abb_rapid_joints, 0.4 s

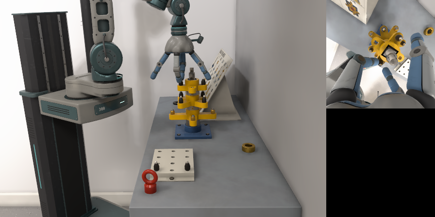R joints 6 -55 -7 125 0 62 117, 402 188 227, 0 0 -100, 37 -93 0, 20, tips 0 -20 157, 106 0 151, 0 20 157, -107 0 151. Torso joints 573. Base. Camera 1111 -841 482, -59 76 -29, 80 60 -4
MoveAbsJ [6.2,-55.3,-7.5,125.2,-0.1,62.3,117.4], vmax, fine, tool0;
g_MoveTo 20.2;
Set_thumb [0.0,-19.7,156.7];
Set_index [106.4,0.0,151.4];
Set_middle [0.0,19.5,156.8];
Set_ring [-107.4,0.0,151.1];
Set_torso [573.5];
Set_base [0.0,0.0,0.0];

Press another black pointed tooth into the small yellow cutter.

MoveAbsJ [14.0,-53.5,-7.5,120.7,-0.3,66.7,93.2], vmax, fine, tool0;
g_MoveTo 24.9;
Set_thumb [0.0,-22.1,156.9];
Set_index [122.8,0.0,139.0];
Set_middle [0.0,21.1,157.5];
Set_ring [-123.2,0.0,139.1];
Set_base [-0.1,0.0,0.0];
